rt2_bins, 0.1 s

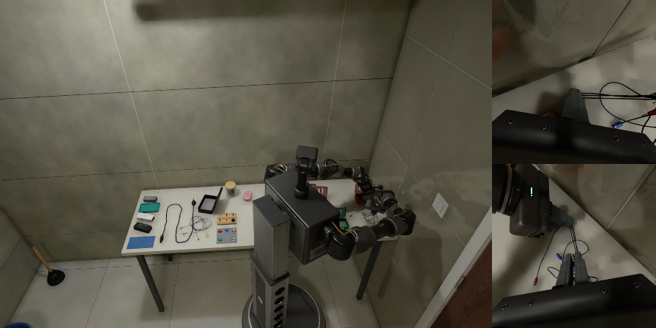R 656 21 877, 42 30 -85, 56 -83 -2, 5. L 742 82 817, 24 -46 -86, -88 -48 0, 0. Base. Camera -630 -816 2318, 35 71 -61, 88 -47 -4

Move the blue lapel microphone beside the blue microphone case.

0 125 126 141 133 121 129 255 128 128 128 128 128 128 255 128 128 128
